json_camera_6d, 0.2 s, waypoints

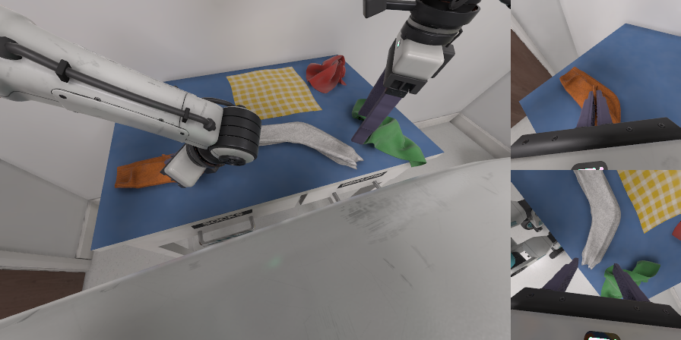R 241 -104 389, 0 53 85, 44 -76 48, 84. L -198 -21 419, -67 9 74, 42 -77 48, 6. Base. Head -19 58. Camera 1137, 0 -53 -85
{"right": {"position": [0.241, -0.104, 0.389], "rotation": [-0.898, -0.376, 0.230, 0.440, -0.760, 0.477], "gripper": 0.084}, "left": {"position": [-0.198, -0.021, 0.419], "rotation": [-0.609, -0.633, -0.478, 0.425, -0.769, 0.478], "gripper": 0.006}, "base": [0.000, 0.000, 0.000], "head": [-0.327, 1.014]}

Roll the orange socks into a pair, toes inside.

{"right": {"position": [0.240, -0.104, 0.389], "rotation": [-0.898, -0.376, 0.230, 0.440, -0.760, 0.477], "gripper": 0.084}, "left": {"position": [-0.197, -0.023, 0.416], "rotation": [-0.612, -0.639, -0.465, 0.433, -0.764, 0.479], "gripper": 0.006}, "base": [0.000, 0.000, 0.000], "head": [-0.327, 1.014]}
